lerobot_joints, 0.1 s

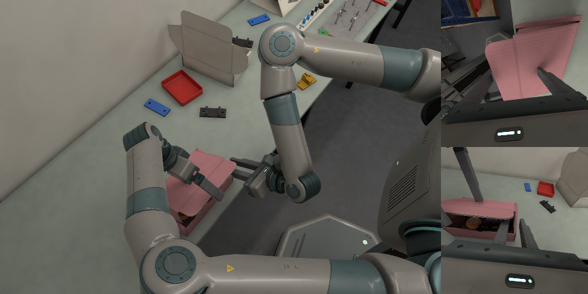R joints 97 -9 -125 123 -133 106 154, 532 26 931, 81 -18 -56, -24 -97 -3, 28. L joints 100 29 -114 84 128 -82 -53, 572 140 966, -44 -17 -88, 89 -20 -41, 126. Torso joints 723. Base. Camera 369 466 1825, 21 -47 -86, -91 -42 1
{"right_j1.pos": 96.9, "right_j2.pos": -8.8, "right_j3.pos": -124.9, "right_j4.pos": 123.0, "right_j5.pos": -133.4, "right_j6.pos": 106.0, "right_j7.pos": 154.0, "right_grip.pos": 22, "left_j1.pos": 100.0, "left_j2.pos": 28.5, "left_j3.pos": -113.6, "left_j4.pos": 84.2, "left_j5.pos": 128.0, "left_j6.pos": -82.0, "left_j7.pos": -53.5, "left_grip.pos": 98, "t1.pos": 722.9, "forward.pos": 0.0, "left.pos": 0.0, "turn_left.pos": 0.0}

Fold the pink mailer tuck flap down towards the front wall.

{"right_j1.pos": 98.7, "right_j2.pos": -4.8, "right_j3.pos": -124.5, "right_j4.pos": 128.9, "right_j5.pos": -134.2, "right_j6.pos": 104.5, "right_j7.pos": 155.4, "right_grip.pos": 16, "left_j1.pos": 100.1, "left_j2.pos": 28.4, "left_j3.pos": -113.6, "left_j4.pos": 84.1, "left_j5.pos": 128.1, "left_j6.pos": -82.3, "left_j7.pos": -53.4, "left_grip.pos": 98, "t1.pos": 720.3, "forward.pos": 0.1, "left.pos": 0.0, "turn_left.pos": 0.0}
